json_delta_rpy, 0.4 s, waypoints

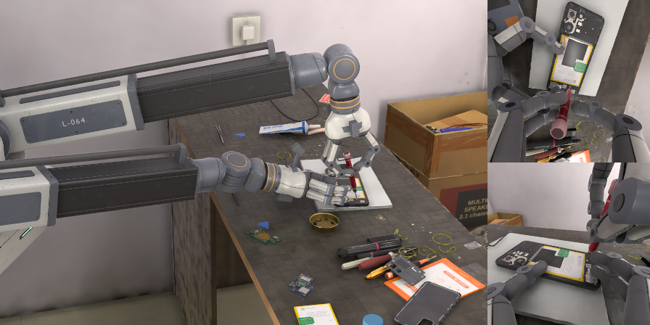R 690 473 28, 83 48 -26, 53 -83 15, 60, tips 0 -39 138, 12 38 139, -12 38 139. L 719 452 81, 15 6 -99, 82 55 16, 4, tips 0 12 129, 12 -10 130, -12 -10 130. Camera 944 -1046 875, -26 85 -46, 95 30 1

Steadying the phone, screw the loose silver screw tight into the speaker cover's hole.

{"right": {"position": {"x": 0.7, "y": 0.1, "z": -0.9}, "rotation": {"roll": -0.3, "pitch": -0.1, "yaw": -0.5}, "grip": 0.49, "thumb": {"thumb_x": 0.0, "thumb_y": -1.8, "thumb_z": 0.4}, "index": {"index_x": 0.0, "index_y": -0.1, "index_z": -0.1}, "middle": {"middle_x": 0.0, "middle_y": -0.1, "middle_z": -0.1}}, "left": {"position": {"x": 1.4, "y": -0.1, "z": -0.9}, "rotation": {"roll": -3.6, "pitch": -0.5, "yaw": 21.6}, "grip": 0.07, "thumb": {"thumb_x": 0.0, "thumb_y": 0.5, "thumb_z": 0.4}, "index": {"index_x": 0.0, "index_y": -2.9, "index_z": 0.5}, "middle": {"middle_x": 0.0, "middle_y": -2.7, "middle_z": 1.1}}}
